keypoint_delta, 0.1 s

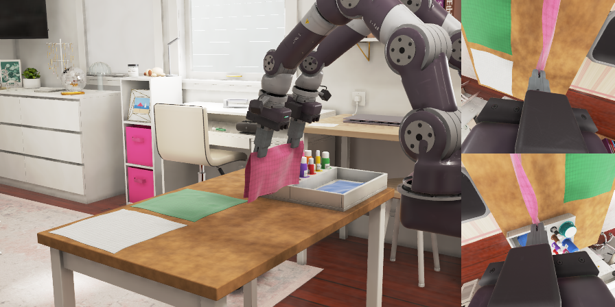R 165 266 1516, -20 97 16, -77 -25 59, 2. L 69 264 1382, -20 96 17, 77 26 -59, 2. Base. Camera 465, 0 19 98, 100 2 0

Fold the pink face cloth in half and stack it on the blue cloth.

R500500501496500503503502497 L500500501496499503503502497 B498436499
